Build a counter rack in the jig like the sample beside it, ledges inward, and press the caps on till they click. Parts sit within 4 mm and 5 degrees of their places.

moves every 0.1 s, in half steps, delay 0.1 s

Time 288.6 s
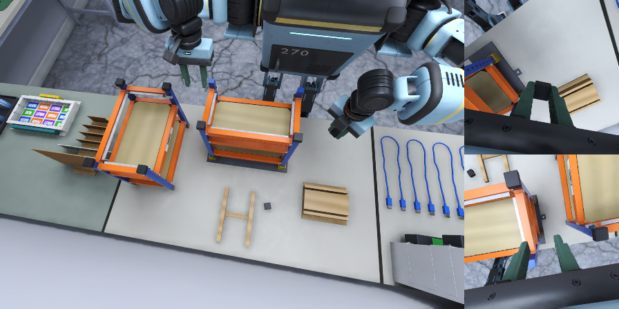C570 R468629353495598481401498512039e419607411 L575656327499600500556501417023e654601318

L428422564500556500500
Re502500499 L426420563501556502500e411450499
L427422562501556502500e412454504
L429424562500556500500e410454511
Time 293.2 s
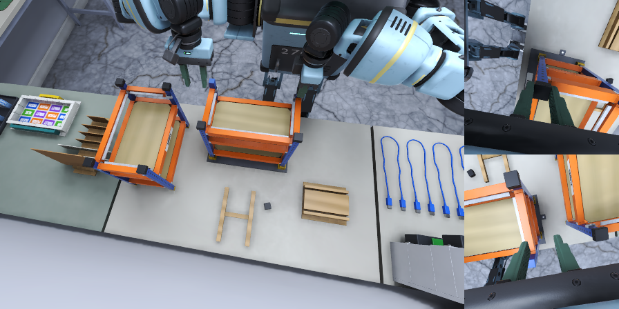C570 R468629353495598481401498512039e419607411 L547638352499600500484500401032e616589317

hold
L500498500
L500484500
L500468500
L500462500
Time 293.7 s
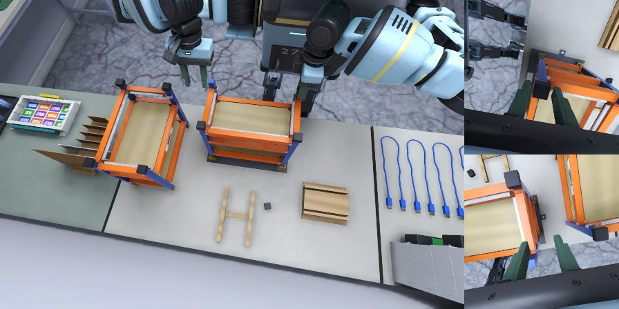C570 R469629353495598481401498512039e419607411 L547637352499600500484500401034e616589317

L500466500
L500478500
hold
hold
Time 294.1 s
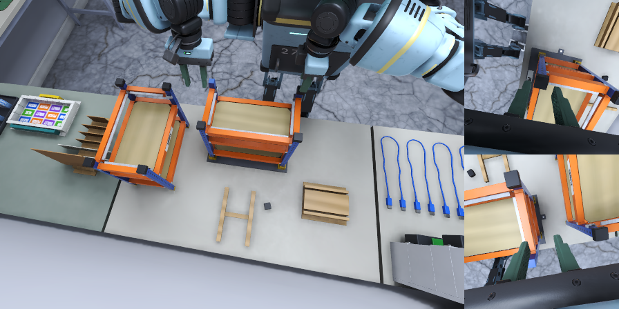C570 R469629353495598481401498512039e419607412 L547630352499600500484500401034e616586318

hold
B500498500
B502494500
B503489500
B505482500
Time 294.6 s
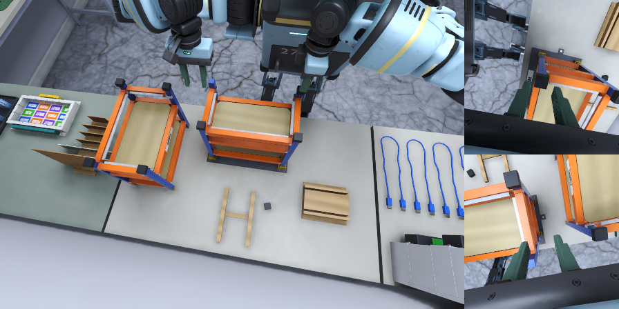C570 R468629354495598481401497512039e418607411 L547630352499600500484500401034e615586318

B506477500
B508472500
B509469500
B509466500
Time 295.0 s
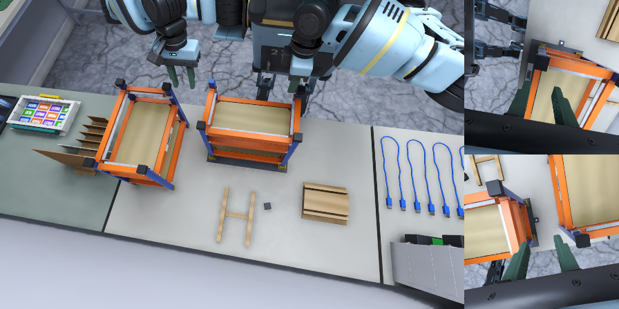C570 R458629353495598481401497512039e409607411 L537630351499600500484500401034e606586317

B509465499
B509464499
B509465500
B509467500
